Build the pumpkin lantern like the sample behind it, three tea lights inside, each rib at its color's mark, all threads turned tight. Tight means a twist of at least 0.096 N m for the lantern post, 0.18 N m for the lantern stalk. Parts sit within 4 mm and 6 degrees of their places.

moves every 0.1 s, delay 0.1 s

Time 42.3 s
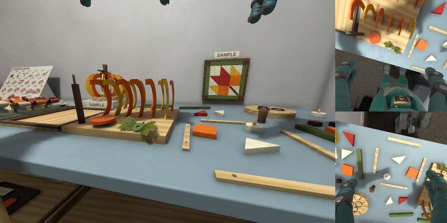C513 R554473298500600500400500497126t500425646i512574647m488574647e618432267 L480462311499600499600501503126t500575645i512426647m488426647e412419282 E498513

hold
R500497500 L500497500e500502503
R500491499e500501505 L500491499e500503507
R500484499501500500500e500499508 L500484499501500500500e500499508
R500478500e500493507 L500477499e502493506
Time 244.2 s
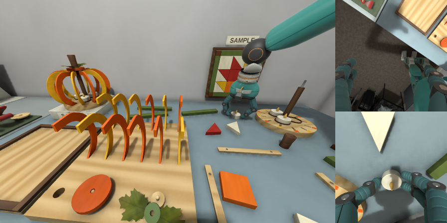C529 R573558354509599513422499562034t500474646i512525647m488525647e609457303 L397479231500600499590500544126t500575645i512426647m488426647e384439159 E475529

Rt500501500i500499500m500499500
R500497500t500506498i500496498m500497499
R500492500t500510496i500493497m500494498
R500486500t500513496i500491497m500492498
R500484500m500492498
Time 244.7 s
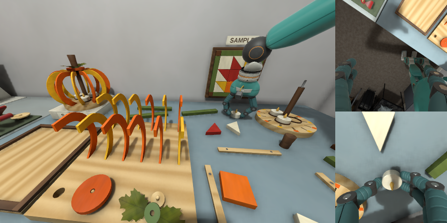C529 R573555354509599513422499562031t500476645i512524647m488524647e610456302 L397479231500600499590500544126t500575645i512426647m488426647e384439159 E475529

R500489500t500511497i500490498
R500496500
hold
hold
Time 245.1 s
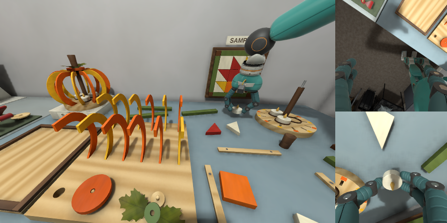C529 R573552353509599513423499564030t500477645i512524647m488524647e610455298 L394480232500600499591500542126t500575645i512426647m488426647e380439161 E475529

R503486499500497500500
R508471498500493500500
R517459494500486500500
R526452490500479500500
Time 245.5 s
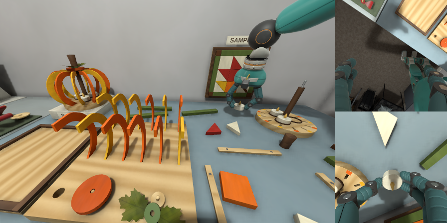C529 R576543353508599514417499556030t500477645i512524647m488524647e617450295 L397479230500600499590500544126t500575645i512426647m488426647e384439159 E475529

R531447489500474500500
R532446488500471500500
R534447488500470500500
R539450488500470500500
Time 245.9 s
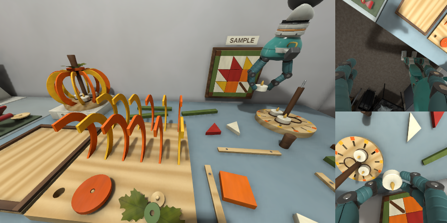C529 R588520347502599517402498521030t500477645i512524647m488524647e627444274 L394480232500600499591500542126t500575645i512426647m488426647e380439161 E475529

R547460486499469500500
R554472485499468500500e516501463
R557488484500467500500e513505468
R557503485500466500500
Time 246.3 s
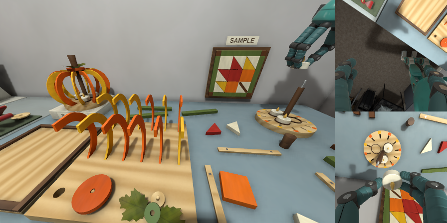C529 R609505340493598516403498475030t500477645i512524647m488524647e634444258 L394480232500600500591500542126t500575645i512426647m488426647e381439161 E475529

R546523488500464499500
R531540493500463499500
R513554499500465499500
R500561503500467499500
